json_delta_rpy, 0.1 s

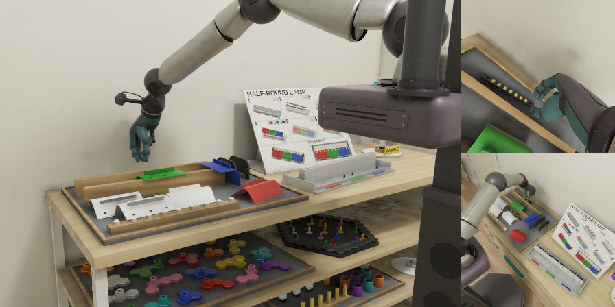R 706 308 85, -15 -2 -99, 98 10 -15, 19, tips 15 29 124, 24 64 126, 6 64 125, -10 40 66, -21 39 60. Base. Camera -451 745 369, 82 -53 -22, -54 -84 1

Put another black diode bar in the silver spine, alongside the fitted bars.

{"arm": {"position": {"x": 0.3, "y": -0.6, "z": -10.6}, "grip": 0.21}}
